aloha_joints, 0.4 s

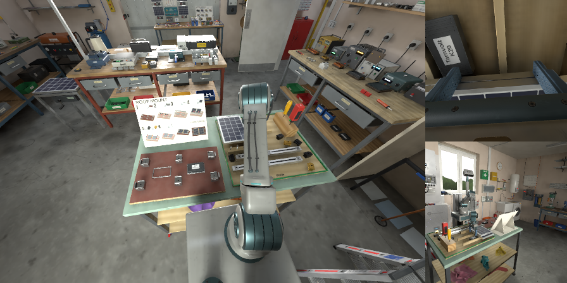R joints 10 54 -16 77 16 51 60, 640 -207 53, -1 0 -100, -100 1 1, 110. Torso joints 609. Base. Camera 0 137 737, 64 -11 -76, -17 -99 0
[0.178, 0.948, -0.274, 1.352, 0.283, 0.885, 1.055, 1.00, 0.609, 0.000, 0.000, 0.000]

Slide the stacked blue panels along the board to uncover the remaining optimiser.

[0.137, 0.911, -0.277, 1.387, 0.282, 0.889, 1.085, 1.00, 0.609, 0.000, 0.000, 0.000]
